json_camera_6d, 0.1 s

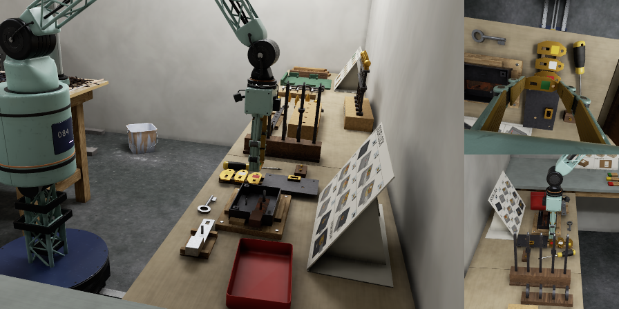R 82 16 1398, -4 94 34, 23 -32 92, 90. Base. Camera 1362, 4 -93 -35
{"arm": {"position": [0.082, 0.016, 1.398], "rotation": [-0.972, -0.116, 0.205, 0.232, -0.321, 0.918], "gripper": 0.090}, "base": [0.000, 0.000, 0.000]}

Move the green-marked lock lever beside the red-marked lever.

{"arm": {"position": [0.080, 0.038, 1.424], "rotation": [-0.971, -0.121, 0.204, 0.233, -0.335, 0.913], "gripper": 0.078}, "base": [0.000, 0.000, 0.000]}
